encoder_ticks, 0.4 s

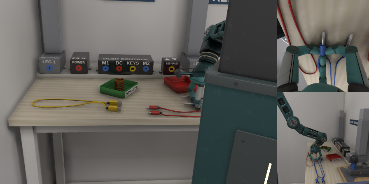R joints -38 18 51 24 -102 35, 303 229 777, 0 0 -100, 100 1 0, 14, tips 0 -17 135, 13 7 135, -13 7 133. Torso joints 811. Base. Camera -592 18 1189, 83 42 -38, 47 -88 4
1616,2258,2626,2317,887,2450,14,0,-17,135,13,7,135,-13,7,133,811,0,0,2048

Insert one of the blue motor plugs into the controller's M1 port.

1617,2243,2681,2321,851,2466,0,0,-10,132,3,1,129,-8,4,130,811,0,0,2048
